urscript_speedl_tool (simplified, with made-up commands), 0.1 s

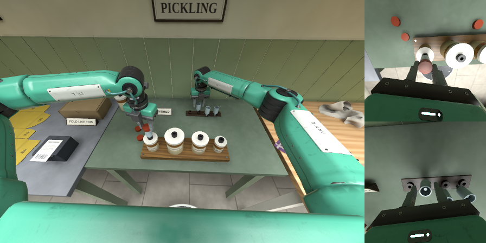R 108 523 614, 1 100 1, 100 -1 8, 46. L -150 398 326, 0 100 0, 97 0 -26, 36. Base. Camera 589, 0 75 67, 100 0 0

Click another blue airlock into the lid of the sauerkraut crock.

right: speedl(in_tool([-0.001, 0.003, 0.006, 0.00, 0.00, 0.00]), a=5)
right: rq_move(148)
left: speedl(in_tool([0.000, 0.000, 0.000, 0.00, 0.00, 0.00]), a=5)
left: rq_move(186)
set_base([0.000, 0.000, 0.00])
